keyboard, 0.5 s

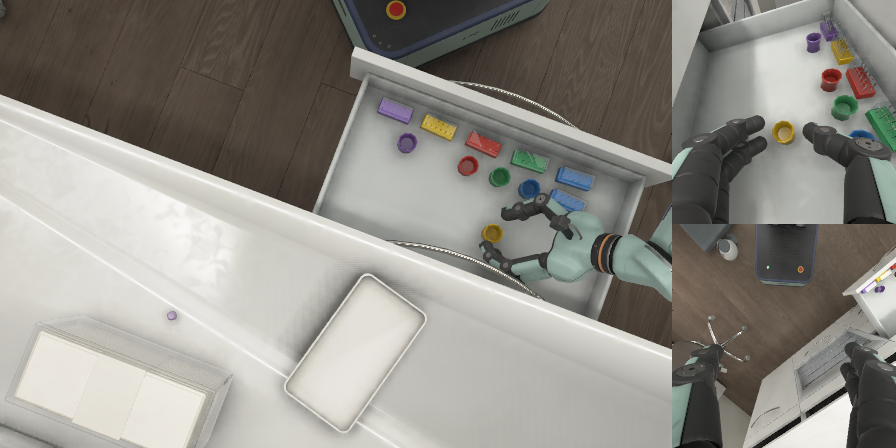R -224 719 597, 0 100 0, 41 0 -91, 152, tips 0 -92 177, 15 90 178, -15 90 178. L 288 1172 74, -64 74 20, 44 14 89, 48, tips 0 36 176, 15 -34 178, -15 -34 178. Camera 1218, 1 100 8, 100 -1 0

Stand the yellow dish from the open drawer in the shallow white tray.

L> a10 f13 w3
